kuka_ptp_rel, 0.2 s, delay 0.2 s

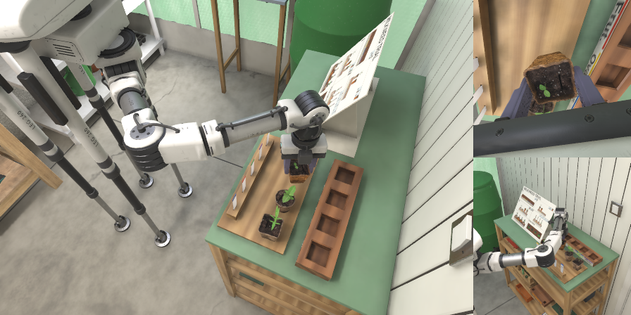R joints 53 99 -88 89 95 -93 107, 797 -97 101, 2 -7 -100, 95 31 0, 56. Torso joints 647. Base. Camera 798 -558 802, -21 53 -82, 95 31 -5

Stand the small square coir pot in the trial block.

PTP_REL {A1 -7.80, A2 -0.65, A3 -1.56, A4 -15.74, A5 -0.55, A6 -0.99, A7 0.48}
GRIP(48.0)
